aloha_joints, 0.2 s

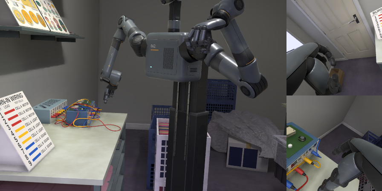R joints 44 132 -121 122 -150 45 -8, 43 -619 934, 15 -16 -98, -55 -84 5, 59, tips 22 -6 124, 28 96 126, 6 43 74, -13 40 66. L joints -7 57 56 136 81 -99 13, 392 440 1297, 20 -2 -98, -97 11 -20, 10, tips 18 -28 107, 26 -65 109, 6 -44 75, -13 -40 67. Torso joints 769. Base. Camera 1235 1110 1307, -66 -74 -16, -75 66 4
[-0.123, 0.986, 0.981, 2.379, 1.410, -1.727, 0.220, 0.11, 0.018, -0.028, 0.107, 0.026, -0.065, 0.109, 0.006, -0.044, 0.075, -0.013, -0.040, 0.067, 0.770, 2.299, -2.113, 2.132, -2.620, 0.779, -0.146, 0.61, 0.022, -0.006, 0.124, 0.028, 0.096, 0.126, 0.006, 0.043, 0.074, -0.013, 0.040, 0.066, 0.769, 0.000, 0.000, 0.000]

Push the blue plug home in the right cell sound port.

[-0.123, 0.986, 0.980, 2.378, 1.409, -1.727, 0.220, 0.11, 0.017, -0.028, 0.107, 0.025, -0.065, 0.108, 0.006, -0.044, 0.074, -0.013, -0.040, 0.066, 0.770, 2.299, -2.113, 2.132, -2.619, 0.779, -0.146, 0.72, 0.017, -0.013, 0.121, 0.029, 0.105, 0.123, 0.006, 0.044, 0.074, -0.013, 0.040, 0.066, 0.769, 0.000, 0.000, 0.000]
